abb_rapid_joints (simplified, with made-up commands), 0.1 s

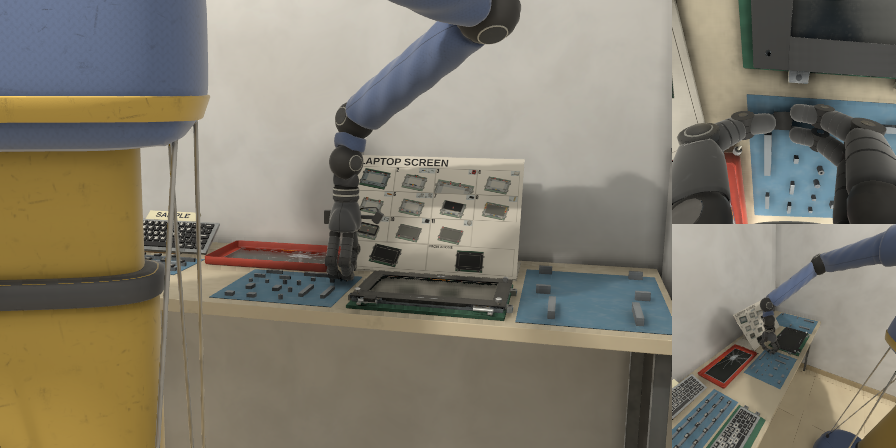R joints 62 63 -96 95 -60 -15 -38, 633 -504 0, 0 1 -100, -92 39 0, 16, tips 0 -22 158, 15 16 160, -15 18 159. Torso joints 917. Base. Camera -1107 -268 442, 98 -12 -18, -12 -99 0
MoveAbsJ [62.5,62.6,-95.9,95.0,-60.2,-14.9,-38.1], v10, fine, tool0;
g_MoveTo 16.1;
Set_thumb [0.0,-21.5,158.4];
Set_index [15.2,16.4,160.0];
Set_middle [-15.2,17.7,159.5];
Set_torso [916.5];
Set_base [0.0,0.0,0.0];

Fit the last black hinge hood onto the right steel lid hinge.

MoveAbsJ [62.8,63.2,-95.6,95.9,-60.7,-15.2,-37.4], v40, fine, tool0;
g_MoveTo 1.1;
Set_thumb [0.0,-16.6,156.4];
Set_index [15.2,13.0,159.0];
Set_middle [-15.2,14.7,158.5];
Set_base [0.1,0.0,0.0];
